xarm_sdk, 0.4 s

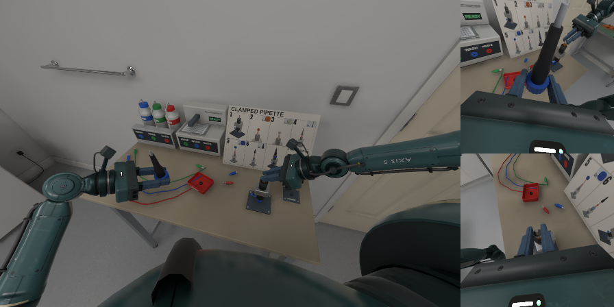R 412 -226 178, 48 60 -64, 78 -62 1, 15. L 456 104 227, 26 -88 -39, -96 -28 -1, 40. Base. Camera 110 -20 599, 71 -18 -68, -25 -97 0
right.set_servo_cartesian([411.7, -226.1, 177.9, 179.4, -49.9, 52.0])
right.set_gripper_position(116)
left.set_servo_cartesian([455.6, 104.4, 226.9, -178.1, -67.0, -75.5])
left.set_gripper_position(311)
base.move(0.0, 0.0, 0.0)

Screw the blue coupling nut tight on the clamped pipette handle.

right.set_servo_cartesian([410.5, -226.8, 175.4, 179.6, -49.7, 52.0])
right.set_gripper_position(75)
left.set_servo_cartesian([455.1, 104.2, 227.2, -178.1, -67.0, -75.6])
left.set_gripper_position(9)
